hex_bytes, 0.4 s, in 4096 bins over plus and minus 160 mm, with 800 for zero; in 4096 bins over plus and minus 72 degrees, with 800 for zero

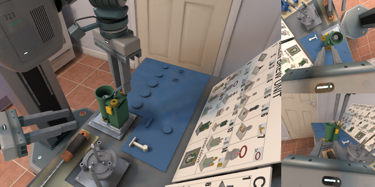R -229 439 354, 76 34 55, 59 0 -81, 46. L -69 376 420, 0 100 0, -68 0 73, 27. Camera 538, -3 70 72, 100 4 0

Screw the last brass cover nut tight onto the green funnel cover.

800800800800800800A438027FC863800800800CA8
